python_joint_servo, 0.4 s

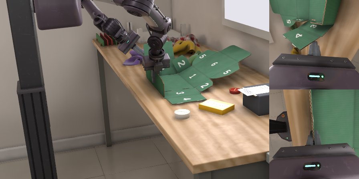R joints 75 45 -108 103 -45 -4 54, 420 -92 40, 1 38 -92, 100 -3 0, 3. L joints 49 57 -100 128 13 -70 -8, 429 132 104, 70 -1 -71, -71 2 -70, 0. Torso joints 841. Base. Camera -52 -1795 585, 20 93 -31, 97 -24 -7
right.servo_j([1.315, 0.784, -1.892, 1.793, -0.784, -0.063, 0.946])
right.gripper.move(0.003)
left.servo_j([0.853, 0.991, -1.751, 2.229, 0.228, -1.216, -0.134])
left.gripper.move(0.000)
torso.move(0.841)
base.move(0.000, 0.000, 0.000)

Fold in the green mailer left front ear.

right.servo_j([1.314, 0.777, -1.896, 1.784, -0.791, -0.053, 0.941])
right.gripper.move(0.000)
left.servo_j([0.872, 1.003, -1.754, 2.325, 0.143, -1.255, -0.036])
torso.move(0.838)
